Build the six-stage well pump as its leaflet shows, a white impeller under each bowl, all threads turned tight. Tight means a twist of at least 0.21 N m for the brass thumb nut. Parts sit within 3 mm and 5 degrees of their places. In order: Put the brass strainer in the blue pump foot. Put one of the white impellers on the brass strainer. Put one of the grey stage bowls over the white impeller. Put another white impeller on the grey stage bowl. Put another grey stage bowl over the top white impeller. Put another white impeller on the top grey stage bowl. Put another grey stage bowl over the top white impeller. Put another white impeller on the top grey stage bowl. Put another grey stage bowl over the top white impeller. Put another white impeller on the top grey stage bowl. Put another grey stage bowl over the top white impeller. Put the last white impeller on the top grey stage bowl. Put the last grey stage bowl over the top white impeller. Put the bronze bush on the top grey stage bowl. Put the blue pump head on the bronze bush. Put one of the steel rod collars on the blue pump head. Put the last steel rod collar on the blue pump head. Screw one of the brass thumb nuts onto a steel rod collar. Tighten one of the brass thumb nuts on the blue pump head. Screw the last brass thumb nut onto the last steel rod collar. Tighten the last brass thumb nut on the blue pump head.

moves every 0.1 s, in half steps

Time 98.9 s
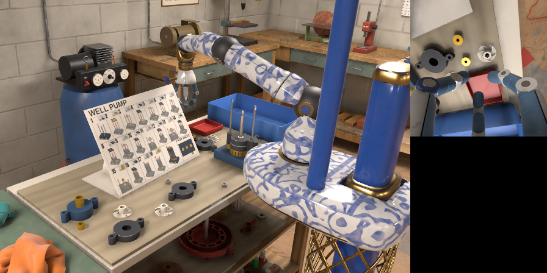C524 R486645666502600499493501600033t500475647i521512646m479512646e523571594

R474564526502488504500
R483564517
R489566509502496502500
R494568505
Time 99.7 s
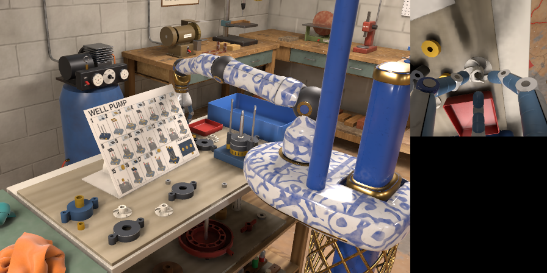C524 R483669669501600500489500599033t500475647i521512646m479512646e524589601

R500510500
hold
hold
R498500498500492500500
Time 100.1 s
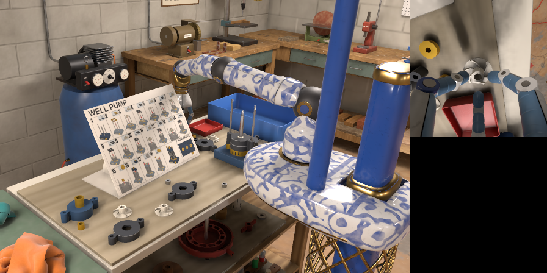C524 R483670669500600500489500599033t500475647i521512646m479512646e524590601

R498502498500484500500
R498508498500484500500
R500514498500488500500
R500516498500492500500
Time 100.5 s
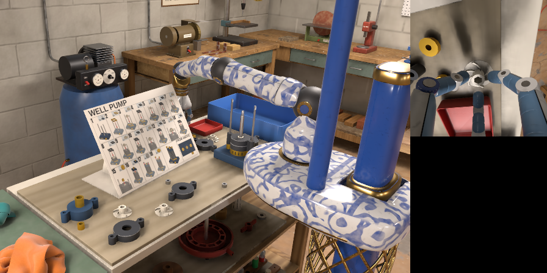C524 R482672669500600500479500598033t500475647i521512646m479512646e524590601

R500516498t500503500i498499500m502499500
R500514500t500505500i496498500m504498500
R500510500t500505500
R500506500t500505500i496498500m504498500
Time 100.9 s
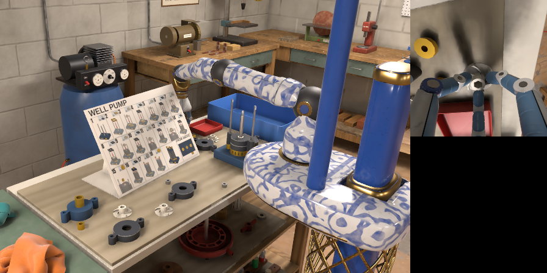C524 R482675669500600500477500597026t500480647i519511646m482510646e524592602

Rt500504500i496498500m504498500
Rt500501500i499500500m501500500
Rt500503498i496498498m503498498
R500496500i497498498
R500482500t500504498i496497498m504497498
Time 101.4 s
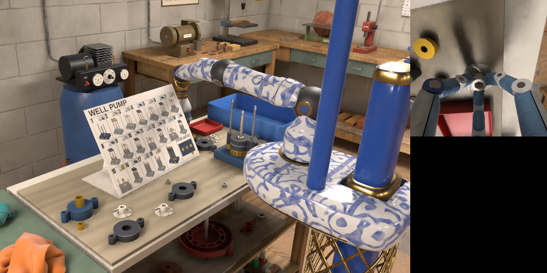C524 R482675669500600500477500597021t500482646i516509646m484510646e524592602

R502462498e495476486
R514438495500506500500
R533420491500512500500i496498499
R561416485500522500500
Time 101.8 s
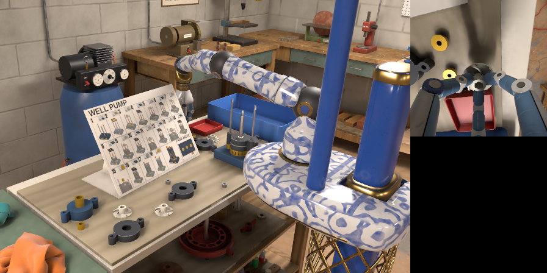C524 R485664668500600500481500598020t500482646i516509646m484509646e522582598

R586420477500530500500
R601422472500534498500
R605424471498536498500e516412451
R605426471498536498500e522422456
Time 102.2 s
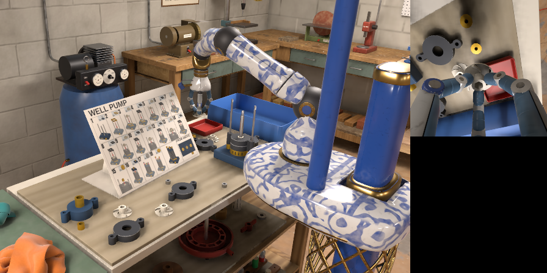C524 R505648663499600501504499600020t500482646i516509646m484509646e525561587

R603426470498536498500e527428460
R603424470498536498500e531432462
R603424472498536498500e533438465
R603426472498536498500e537444469
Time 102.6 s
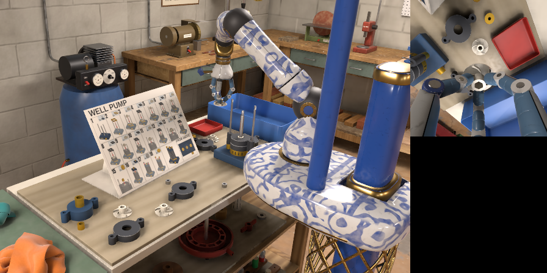C524 R523634658499600501526500597020t500482646i516509646m484509646e531545579

R603426472498536498500e539448469
R605424473498536498500e541452471
R601426472498534498500
R592434476498532498500
